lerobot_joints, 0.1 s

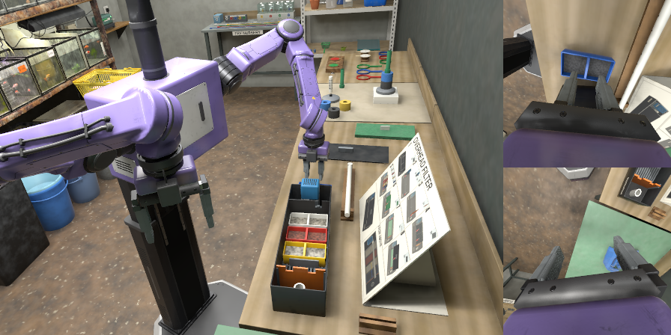R joints 155 71 46 119 74 121 -139, 400 -310 380, 0 0 -100, 64 76 0, 94. L joints 142 71 7 131 -82 -65 -5, 345 321 90, 0 0 -100, 96 27 0, 36. Torso joints 836. Base. Camera 813 -616 791, -52 67 -53, 82 56 -10
{"right_j1.pos": 155.2, "right_j2.pos": 70.6, "right_j3.pos": 46.2, "right_j4.pos": 118.8, "right_j5.pos": 73.6, "right_j6.pos": 121.3, "right_j7.pos": -139.3, "right_grip.pos": 100, "left_j1.pos": 142.3, "left_j2.pos": 70.7, "left_j3.pos": 6.7, "left_j4.pos": 131.2, "left_j5.pos": -82.2, "left_j6.pos": -65.1, "left_j7.pos": -4.9, "left_grip.pos": 38, "t1.pos": 835.8, "forward.pos": 0.0, "left.pos": 0.0, "turn_left.pos": 0.0}

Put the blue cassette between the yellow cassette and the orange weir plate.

{"right_j1.pos": 155.3, "right_j2.pos": 70.7, "right_j3.pos": 46.2, "right_j4.pos": 119.0, "right_j5.pos": 73.5, "right_j6.pos": 121.3, "right_j7.pos": -139.2, "right_grip.pos": 100, "left_j1.pos": 139.4, "left_j2.pos": 70.3, "left_j3.pos": 8.0, "left_j4.pos": 130.6, "left_j5.pos": -84.2, "left_j6.pos": -63.7, "left_j7.pos": -4.3, "left_grip.pos": 38, "t1.pos": 836.0, "forward.pos": 0.0, "left.pos": 0.0, "turn_left.pos": 0.0}
